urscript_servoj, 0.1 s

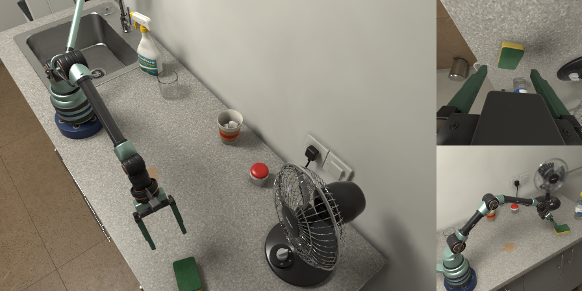R joints 46 48 70 30 -170, 450 -466 130, 37 -38 -85, 81 58 9, 80. Camera 633 -862 1081, -7 60 -79, 99 14 1
servoj([0.8027, 0.8386, 1.2286, 0.5170, -2.9639])
rq_move(0)

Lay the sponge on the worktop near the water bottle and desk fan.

halt
